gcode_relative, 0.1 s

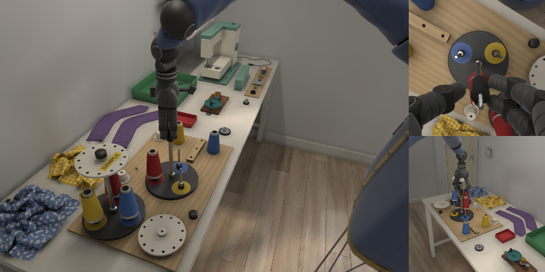R 738 125 982, 0 0 -100, -64 77 0, 29, tips 0 -26 176, 15 25 178, -15 25 178. Base. Camera 223 684 1503, 45 -67 -58, -81 -58 4

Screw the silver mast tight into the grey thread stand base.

G91 G1 X0.5 Y0.3 Z-0.5 A-0.1 B0.0 C10.8 S28.9
